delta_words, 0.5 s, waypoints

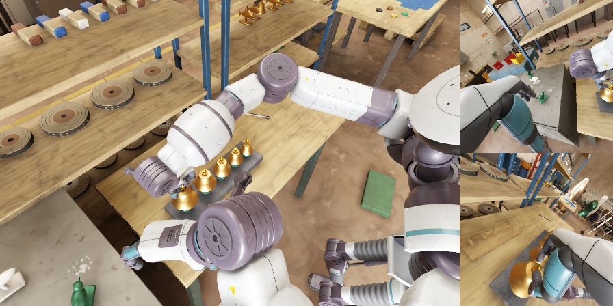R -139 818 518, 1 100 -1, 45 1 89, 11, tips 24 36 133, 26 80 135, 9 54 92. L -91 555 188, 0 100 1, 99 0 -10, 119, tips 21 14 152, 30 -130 154, 6 -130 154. Base. Camera 992, 2 77 64, 100 -3 0

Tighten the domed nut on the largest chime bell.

R left 1 up 2 away 1 ccw 62 tipleft 1 close 1t500500500i500500500m500500499 L right 0 tipaway 0 B500500500
